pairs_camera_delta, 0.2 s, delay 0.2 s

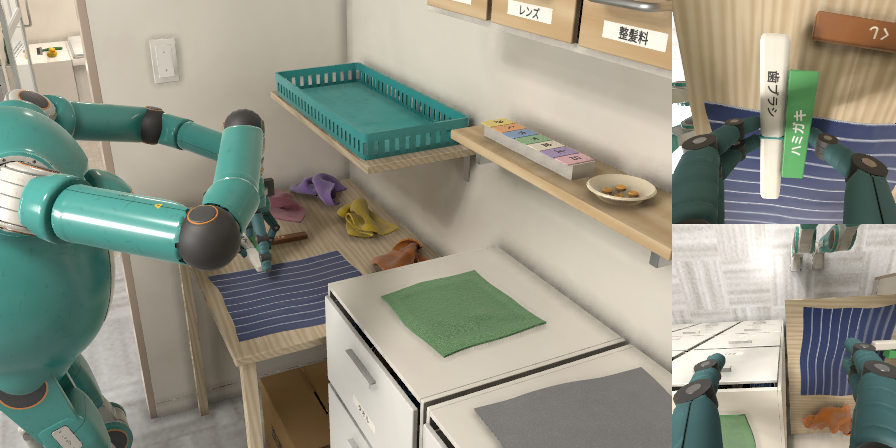R -156 44 1342, 3 90 44, -39 -39 83, 126, tips 0 -75 146, 12 74 147, -12 74 147. L -201 56 1745, 2 90 43, 91 -19 36, 47, tips 0 33 145, 12 -32 146, -12 -32 147. Base. Camera 868, -3 -90 -43

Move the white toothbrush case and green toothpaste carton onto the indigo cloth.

R: position x=+0 y=+0 z=+0 | L: position x=+28 y=+32 z=-65 rotation rx=+0.0 ry=+0.3 rz=+0.2 grip=-15 thumb thumb_x=+0 thumb_y=-9 thumb_z=-2 index index_x=+0 index_y=+8 index_z=-1 middle middle_x=+0 middle_y=+7 middle_z=-1 | base forward=+0 left=+0 turn_left=+0.0
